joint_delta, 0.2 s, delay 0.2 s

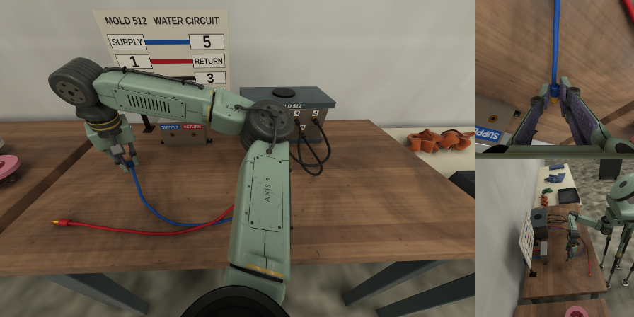R joints 18 110 -72 102 103 -94 55, 636 309 80, 19 13 -97, -54 84 0, 16. Torso joints 558. Base. Head -2 40. Camera 241 -3 417, 76 -3 -64, -4 -100 0

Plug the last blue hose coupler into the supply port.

R528513466444485490590484
